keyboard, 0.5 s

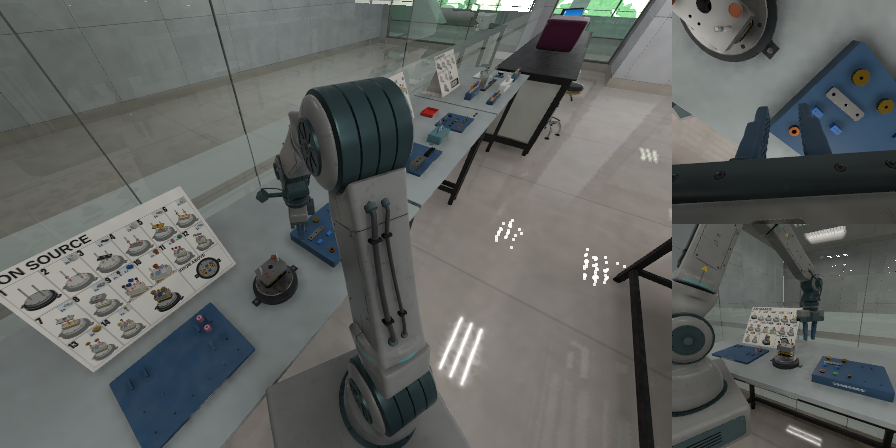R -104 539 503, 0 100 0, -17 0 98, 28. Base. Camera 698, 0 71 71, 100 0 0

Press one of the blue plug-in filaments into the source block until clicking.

> d24 f17 w30 q20
